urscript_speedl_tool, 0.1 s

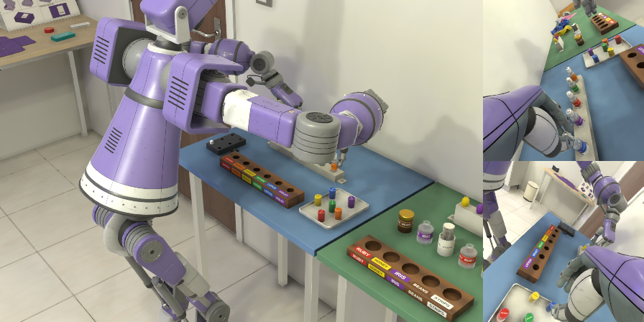R 226 875 1475, 0 100 0, -55 0 83, 26, tips 15 26 124, 23 67 125, 6 67 125, -10 40 66. L 123 942 1817, 0 100 0, -85 0 52, 5, tips 15 -36 124, 24 -55 125, 6 -56 126, -10 -43 56. Base. Camera 1868, -2 51 86, 100 3 0

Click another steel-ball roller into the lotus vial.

speedl(in_tool([0.000, 0.000, 0.000, 0.00, 0.00, 0.00]), a=5) # right
rq_move(187) # right
set_thumb([0.000, 0.000, 0.000]) # right
set_index([0.000, 0.000, 0.000]) # right
set_middle([0.000, 0.000, 0.000]) # right
set_ring([0.000, 0.000, 0.000]) # right
speedl(in_tool([-0.006, 0.002, 0.007, 0.00, 0.00, 0.00]), a=5) # left
rq_move(255) # left
set_thumb([0.000, 0.000, 0.000]) # left
set_index([0.000, 0.000, 0.000]) # left
set_middle([0.000, 0.000, 0.000]) # left
set_ring([0.000, 0.000, 0.000]) # left
set_base([0.000, 0.000, 0.00])
